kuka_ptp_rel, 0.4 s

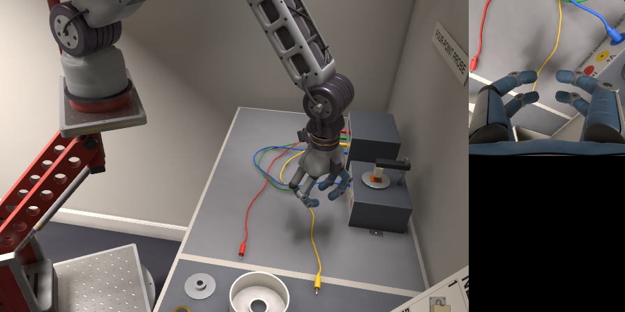R joints 50 52 91 6 36 -59, 590 -473 104, 7 1 -100, 100 7 7, 26, tips 19 -21 131, 18 21 131, -18 21 131, -18 -21 131. Torso joints 566. Base. Camera 172 -1034 675, 30 77 -56, 94 -35 1

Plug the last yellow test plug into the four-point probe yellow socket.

PTP_REL {A1 2.76, A2 1.88, A3 -4.04, A4 -3.19, A5 2.66, A6 15.21}
GRIP(25.9)
